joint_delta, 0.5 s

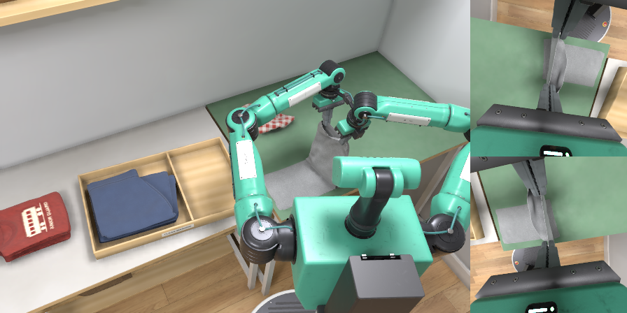R joints 109 36 -94 115 -81 84 -126, 519 -94 1025, 16 8 -98, 41 -91 -1, 2. L joints 95 7 -80 70 102 -102 -91, 620 -50 1022, -17 -7 -98, -40 91 0, 2. Torso joints 557. Base. Camera -506 367 2166, 64 -4 -76, -4 -100 3

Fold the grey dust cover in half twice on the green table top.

R504539508482507522445499 L512436507406490489472501 B500500500
